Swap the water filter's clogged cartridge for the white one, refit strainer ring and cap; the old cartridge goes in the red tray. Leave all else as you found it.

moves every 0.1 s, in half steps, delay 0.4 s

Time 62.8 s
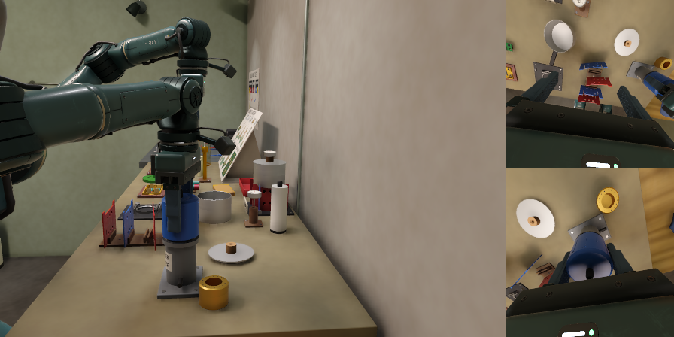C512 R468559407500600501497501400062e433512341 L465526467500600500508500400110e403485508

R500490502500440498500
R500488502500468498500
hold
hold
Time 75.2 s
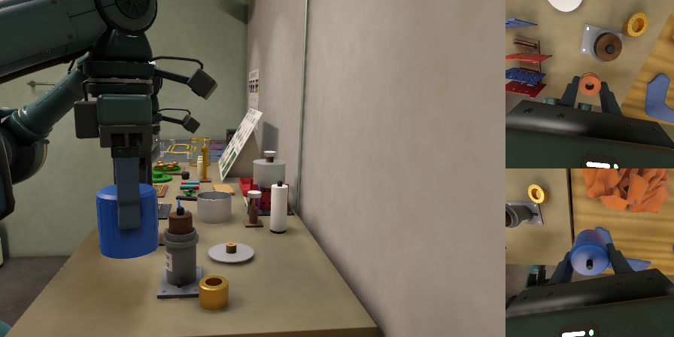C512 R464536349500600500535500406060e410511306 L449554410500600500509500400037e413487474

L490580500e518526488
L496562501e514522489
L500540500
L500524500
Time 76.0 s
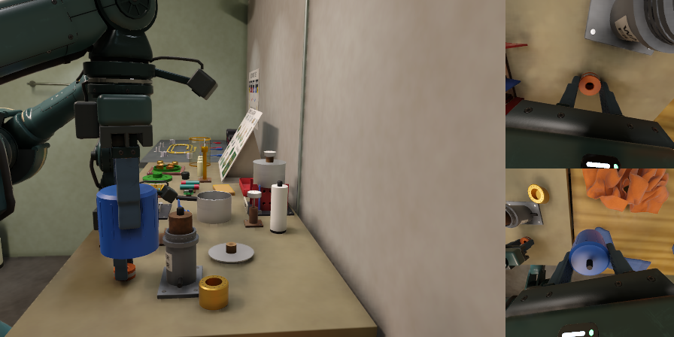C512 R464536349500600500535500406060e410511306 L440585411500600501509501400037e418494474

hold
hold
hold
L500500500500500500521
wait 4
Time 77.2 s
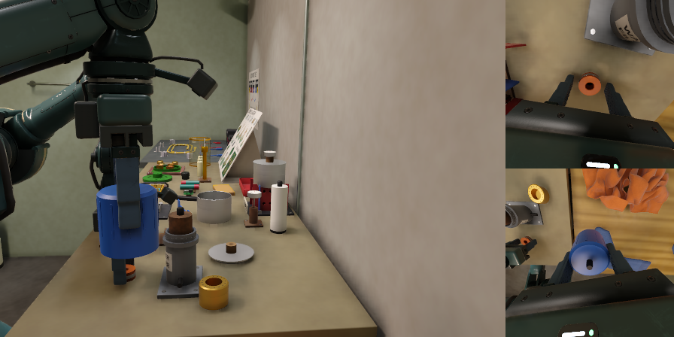C512 R464536349500600500535500406060e410511307 L440585411500600500509501400058e418494474

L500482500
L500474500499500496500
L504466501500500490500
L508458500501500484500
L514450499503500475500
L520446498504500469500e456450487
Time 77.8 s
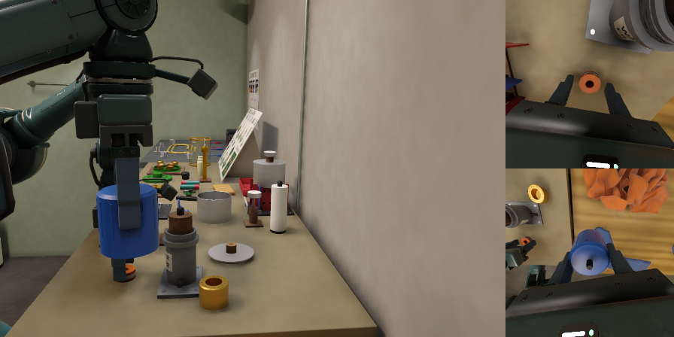C512 R464536349500600500535500406060e410511307 L440583411500600500509500400058e418493474

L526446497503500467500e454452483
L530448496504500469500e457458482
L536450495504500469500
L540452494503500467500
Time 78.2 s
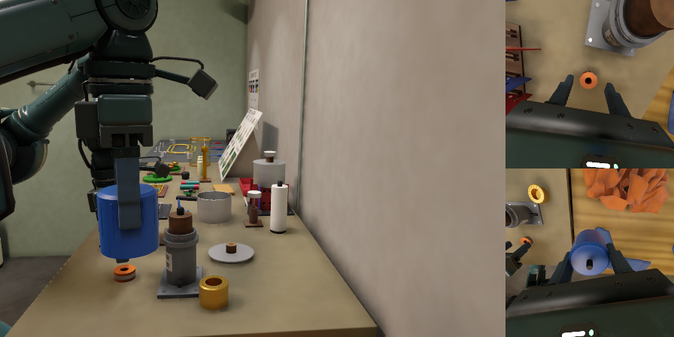C512 R464536349500600500535500406060e410511307 L442574411514599501509500400058e413487475

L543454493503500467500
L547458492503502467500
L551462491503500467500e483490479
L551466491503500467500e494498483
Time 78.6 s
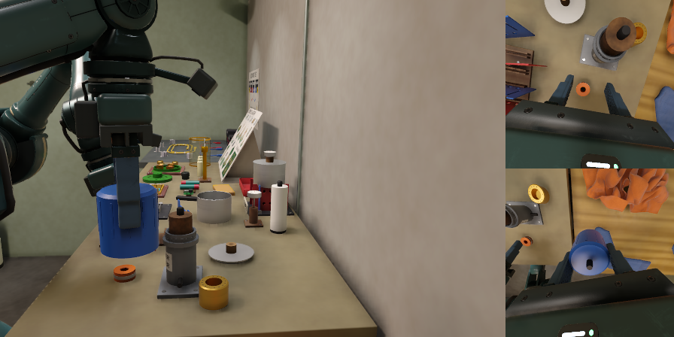C512 R464536349500600500535500406060e410511307 L449563410537593504509500400058e404478471

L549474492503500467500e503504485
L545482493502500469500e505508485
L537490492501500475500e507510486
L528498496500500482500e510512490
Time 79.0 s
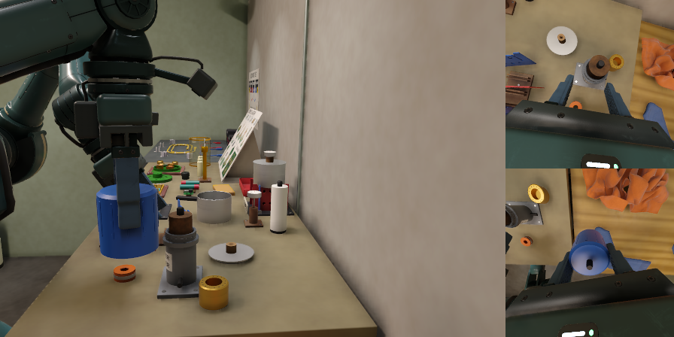C512 R464536349500600500535500406060e410511306 L459554409558581506509500400058e398474466

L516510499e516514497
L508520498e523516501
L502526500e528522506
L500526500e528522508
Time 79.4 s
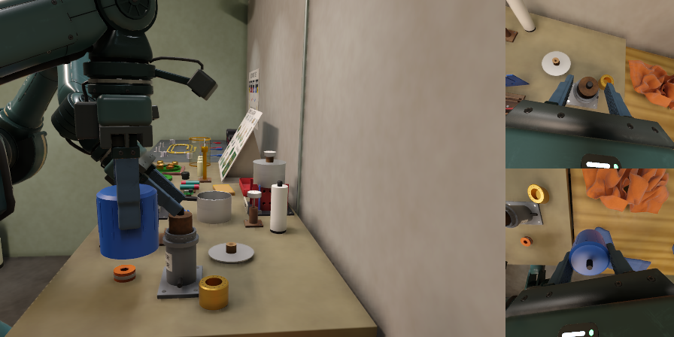C512 R464536349500600500535500406060e410511306 L468551407573568506509500400058e399475463

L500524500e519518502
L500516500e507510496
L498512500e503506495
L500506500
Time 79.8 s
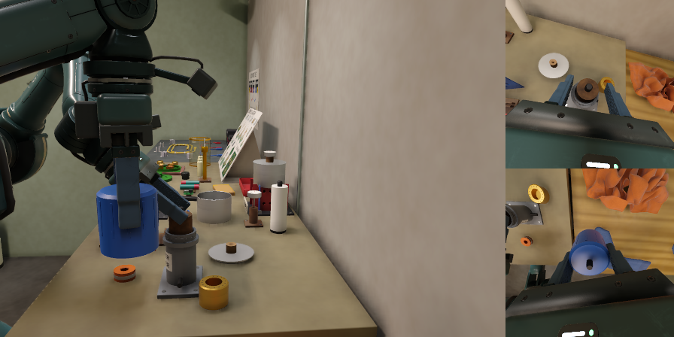C512 R464536349500600500535500406060e410511306 L470555407575566507509500400058e404479463

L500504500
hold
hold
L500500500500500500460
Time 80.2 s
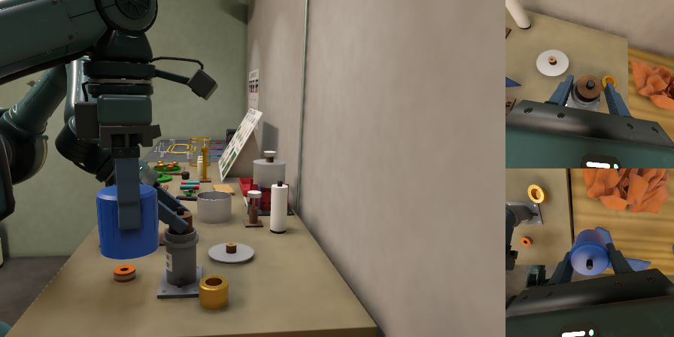C512 R464536349500600500535500406060e410511307 L470558407575566506509500400058e406481463

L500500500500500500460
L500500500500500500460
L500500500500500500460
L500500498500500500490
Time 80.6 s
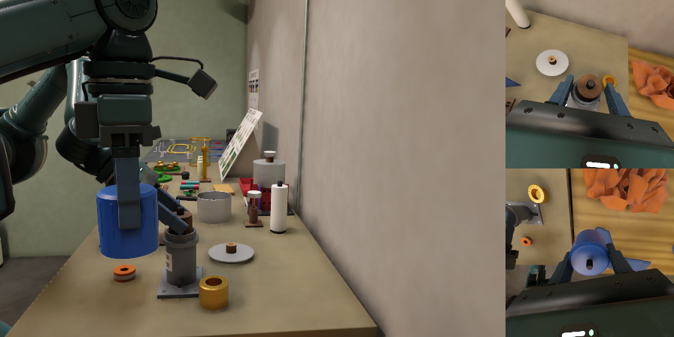C512 R464536349500600500535500406060e410511307 L470559407575566506509500400058e406482463

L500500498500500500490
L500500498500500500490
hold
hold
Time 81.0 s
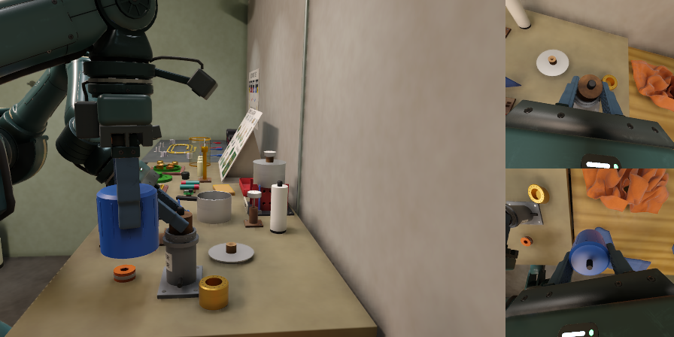C512 R464536349500600500535500406060e410511307 L470559407575566507509500400039e406482463

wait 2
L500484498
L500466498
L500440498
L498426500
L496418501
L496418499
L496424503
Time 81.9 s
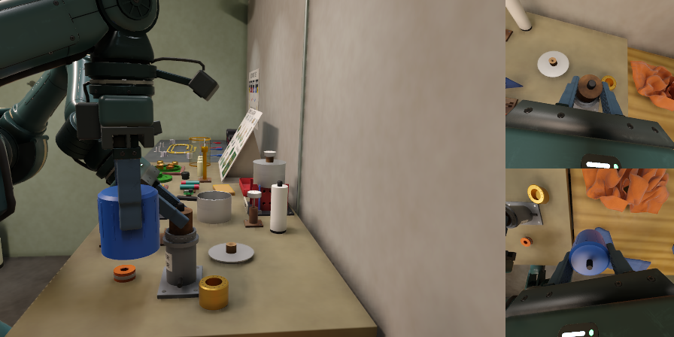C512 R464536349500600500534500406060e410511307 L470556407574567507509501400039e406481464

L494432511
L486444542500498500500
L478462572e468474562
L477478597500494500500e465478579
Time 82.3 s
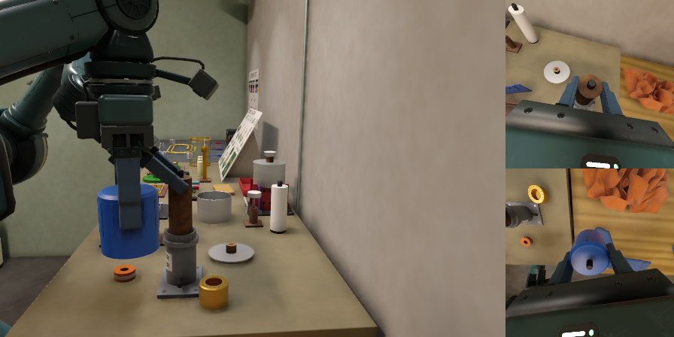C512 R464536349500600500535500406060e410511307 L470540407575566507509500400039e402477468

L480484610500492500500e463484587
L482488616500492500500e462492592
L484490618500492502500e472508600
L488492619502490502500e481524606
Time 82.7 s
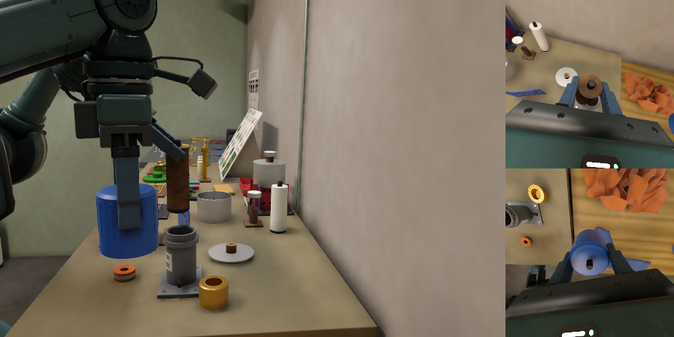C512 R464536349500600500535500406060e410511306 L467530417575566507510500400039e397472477

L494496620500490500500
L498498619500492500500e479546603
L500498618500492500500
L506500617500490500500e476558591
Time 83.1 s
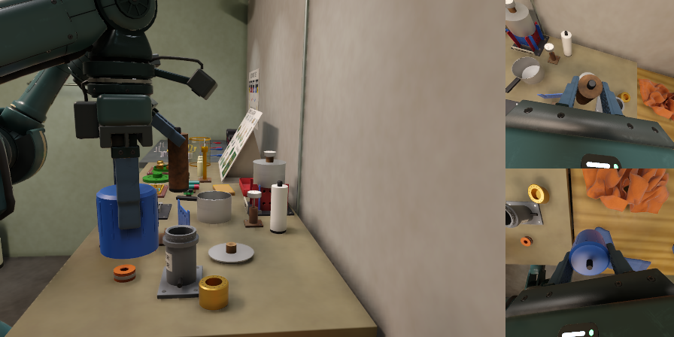C512 R464536349500600500535500406060e410511306 L463527442574566511516500401039e390471498

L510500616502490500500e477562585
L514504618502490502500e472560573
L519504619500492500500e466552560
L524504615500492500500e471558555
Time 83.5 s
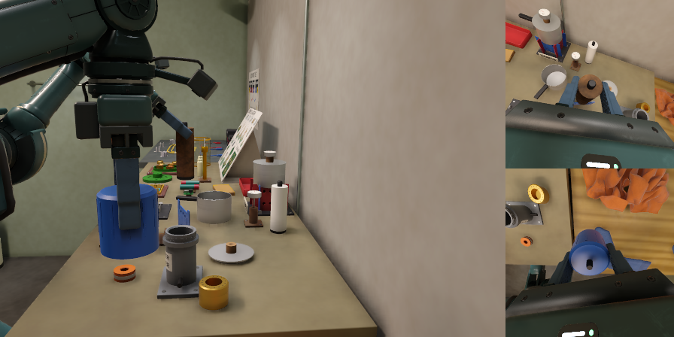C512 R464536349500600500535500406060e410511306 L463526467574566516521499402039e385480520

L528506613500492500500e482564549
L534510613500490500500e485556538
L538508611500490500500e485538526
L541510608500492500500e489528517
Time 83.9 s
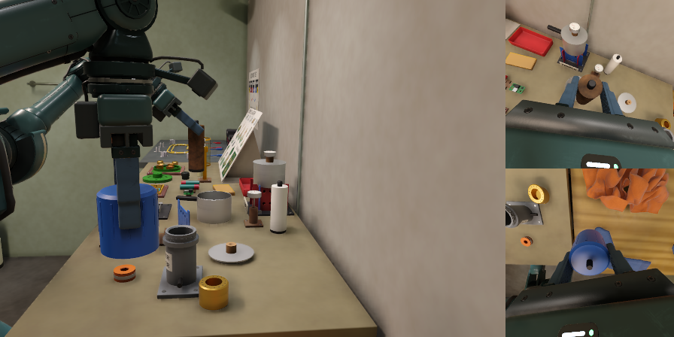C512 R464536349500600500535500406060e410511306 L467527491572566520527500404039e379492536

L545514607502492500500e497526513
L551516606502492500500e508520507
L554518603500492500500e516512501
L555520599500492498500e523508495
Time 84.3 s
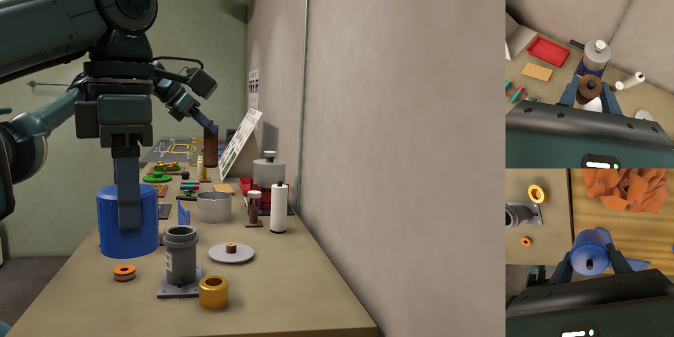C512 R464536349500600500535500406060e410511306 L474529515570566525533500406039e375503544

L559522596500492498500e533508491
L562526593500492500500e546508484
L566532590500492500500e555506478
L567540584502492498500
